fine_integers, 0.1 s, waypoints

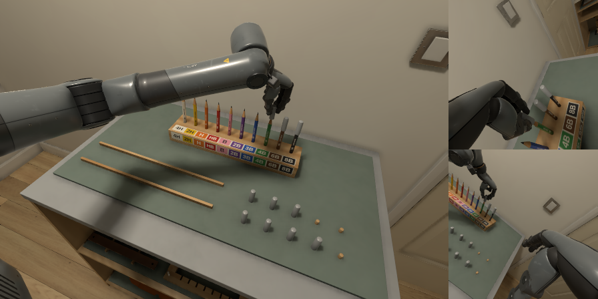R 565 -279 332, 0 1 -100, 92 38 0, 96, tips 17 -13 122, 29 106 123, 6 107 125, -18 107 121. L 734 125 195, 5 4 -100, -96 26 -4, 7, tips 17 -34 124, 25 -58 124, 6 -56 125, -13 -42 60. Base. Camera 209 -131 562, 56 46 -69, 66 -75 4
56494,-27912,33243,-17444,-26101,-86,9600,1684,-1270,12194,2906,10596,12350,560,10699,12461,-1797,10679,12108,73416,12511,19505,-18732,24430,-31,720,1653,-3358,12374,2454,-5846,12430,560,-5609,12494,-1340,-4191,5981,0,0,0

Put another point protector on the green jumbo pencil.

56451,-27944,33263,-17445,-26100,-84,9600,1682,-1267,12195,2905,10593,12350,560,10697,12462,-1797,10676,12109,73316,12471,17824,-18675,24502,-224,0,1673,-3896,12246,2456,-5468,12338,560,-5293,12326,-1340,-4195,5912,0,1,-3
